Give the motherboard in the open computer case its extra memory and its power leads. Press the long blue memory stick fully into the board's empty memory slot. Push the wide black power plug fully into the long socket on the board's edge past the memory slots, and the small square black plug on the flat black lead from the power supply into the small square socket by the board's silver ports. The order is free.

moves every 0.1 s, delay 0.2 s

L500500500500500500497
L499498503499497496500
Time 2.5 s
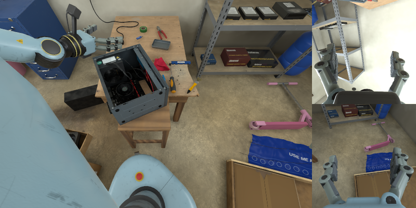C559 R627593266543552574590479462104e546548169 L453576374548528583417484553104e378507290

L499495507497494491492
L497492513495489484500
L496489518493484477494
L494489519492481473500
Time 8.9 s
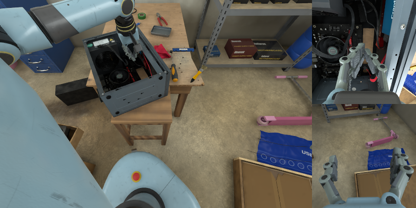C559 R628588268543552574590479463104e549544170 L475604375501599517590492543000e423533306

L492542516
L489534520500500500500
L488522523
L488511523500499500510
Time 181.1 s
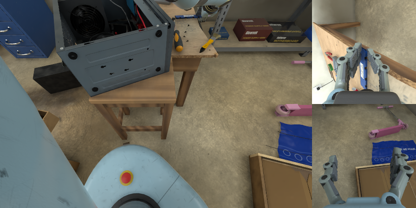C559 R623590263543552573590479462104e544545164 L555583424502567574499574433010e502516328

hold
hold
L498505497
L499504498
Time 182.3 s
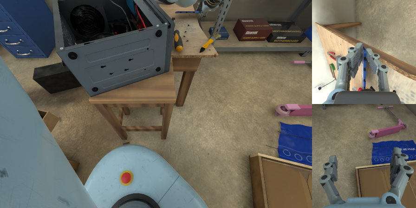C559 R623590263543553573590479462104e544545164 L554579425502568573499573432006e501516328

hold
L499491498498500500500
L499481496496500500500
L499467492492500500500
L500457489489500500500
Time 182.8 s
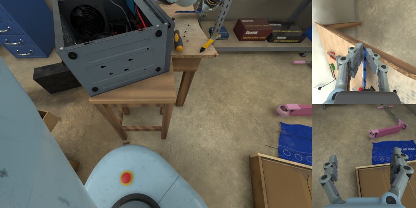C560 R623590263543553573590479462104e544545164 L554577424502570572500572430006e500518327

L500450488488500500500
L500451489488500501500
L500460491490500501500
L500471493492500501500
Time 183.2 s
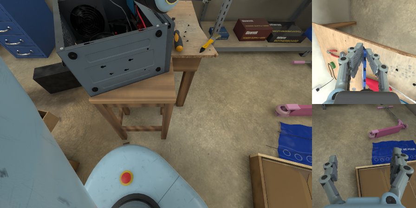C559 R623590263543552573590479462104e544545164 L554559420502579561500561421006e499518328

L500484496
hold
hold
hold
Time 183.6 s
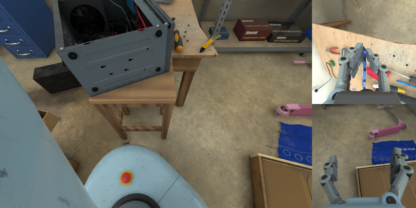C559 R623590263543553573590479462104e544545164 L554549418501585553499553415006e500515330

R500498500 L500497500
R500493500501500499500e499494501 L500492500500500499500e499493500
R500486501e499488501 L500485500e498484499
R500480501e499482502 L499478500e499475499
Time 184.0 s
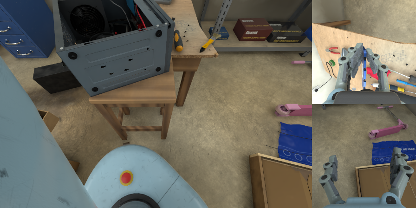C560 R623589263543552574590479462104e544544164 L554548418501585553499553415006e500514330

R500477500e499480501 L499476500e499472499
R500472500e500479499 L500472500e500470499
R500474500e500480499 L500474500e500472499
R500478500e499481500 L500477499500500500500e499474498
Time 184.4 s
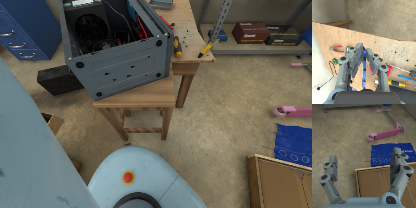C559 R623583265543551574590479462104e545543165 L553542419501585553500553415006e499509330

R500482499e499481501 L499481499e499475498
R500480499e499480501 L500480500e499473498
R500480500e499480501 L500480500e499472498
R500479500e499480501 L500479499e499472498
